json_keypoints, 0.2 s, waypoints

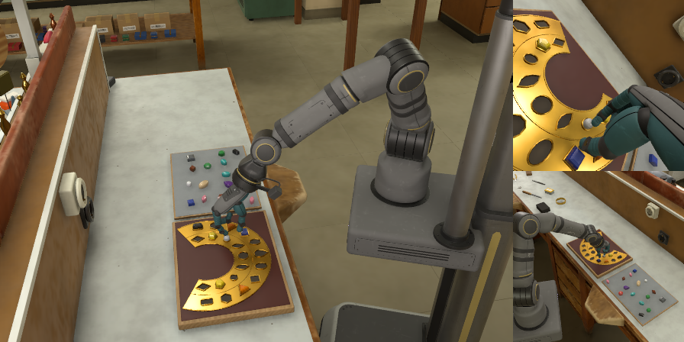R 431 274 39, -8 -4 -100, 87 48 -9, 11, tips 13 22 105, 13 54 104, 5 37 62. Base. Camera 155 1106 808, 20 -79 -57, -97 -23 -3
{"arm": {"points": [440.5, 278.7, 158.5, 417.7, 266.9, 40.3, 444.9, 281.7, 37.6], "thumb": [12.9, 21.8, 104.9], "index": [13.2, 54.1, 104.3], "middle": [4.9, 36.8, 62.2]}, "base": [0.0, 0.0, 0.000]}

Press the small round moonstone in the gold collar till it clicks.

{"arm": {"points": [442.3, 276.5, 165.5, 415.8, 262.0, 48.1, 445.9, 278.6, 44.4], "thumb": [12.8, 21.9, 104.8], "index": [12.1, 63.0, 106.2], "middle": [4.8, 36.8, 61.5]}, "base": [0.1, -0.1, 0.000]}
